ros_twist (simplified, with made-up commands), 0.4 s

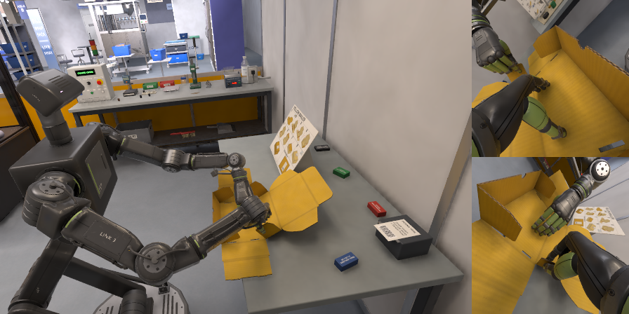R 613 -136 844, 30 3 -95, 7 100 6, 0, tips 15 35 124, 17 47 124, 7 44 65, -10 41 58, -21 40 52. L 575 17 795, 11 -3 -99, 11 99 -2, 96, tips 16 11 122, 21 -106 124, 4 -106 126, -13 -107 122, -28 -105 102. Base. Camera 440 -845 1530, 12 87 -47, 98 -18 -8

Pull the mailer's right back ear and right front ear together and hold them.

right_twist: {linear: {x: -0.075, y: 0.018, z: -0.042}, angular: {x: -0.21, y: -0.58, z: -0.15}}
right_gripper: {position: 0.000}
right_thumb: {thumb_x: 0.000, thumb_y: 0.000, thumb_z: 0.000}
right_index: {index_x: 0.000, index_y: 0.000, index_z: 0.000}
right_middle: {middle_x: 0.000, middle_y: 0.003, middle_z: -0.004}
right_ring: {ring_x: 0.000, ring_y: 0.000, ring_z: 0.000}
right_little: {little_x: 0.000, little_y: 0.000, little_z: 0.000}
left_twist: {linear: {x: -0.001, y: 0.000, z: 0.001}, angular: {x: 0.00, y: 0.00, z: 0.00}}
left_gripper: {position: 0.087}
left_thumb: {thumb_x: 0.000, thumb_y: 0.000, thumb_z: 0.000}
left_index: {index_x: 0.000, index_y: 0.000, index_z: 0.000}
left_middle: {middle_x: 0.000, middle_y: 0.000, middle_z: 0.000}
left_ring: {ring_x: 0.000, ring_y: 0.000, ring_z: 0.000}
left_little: {little_x: 0.000, little_y: 0.000, little_z: 0.000}
cmd_vel: {linear: {x: 0.000, y: 0.000}, angular: {z: 0.000}}
